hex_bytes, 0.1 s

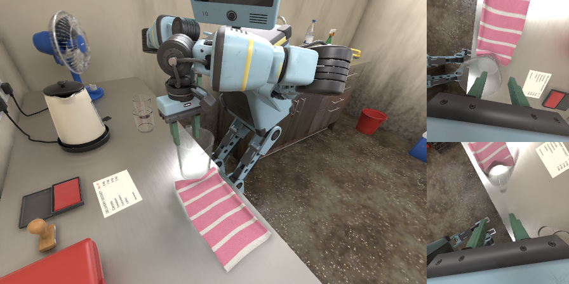R -62 303 652, 10 94 -33, -96 0 -29, 48. L -57 316 424, 4 100 1, -83 4 -56, 47. Camera 1413, 3 61 79, 100 -5 0

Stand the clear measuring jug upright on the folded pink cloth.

7FF8017FF80080080190D7958367FC800800801939
